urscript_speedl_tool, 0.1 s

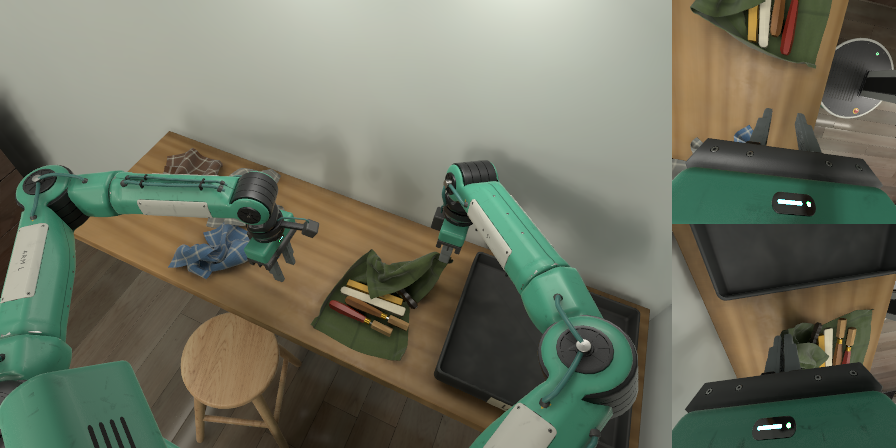R 234 820 528, -5 99 -11, -39 -12 -91, 3. L -105 818 495, 16 98 -7, -44 1 -90, 35. Base. Camera 927, 0 80 60, 100 0 0

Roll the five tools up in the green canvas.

speedl(in_tool([-0.010, -0.046, -0.024, -0.03, -0.02, 0.10]), a=5) # right
rq_move(244) # right
speedl(in_tool([0.000, 0.000, 0.000, 0.00, 0.00, 0.00]), a=5) # left
rq_move(174) # left
set_base([0.000, 0.000, 0.00])
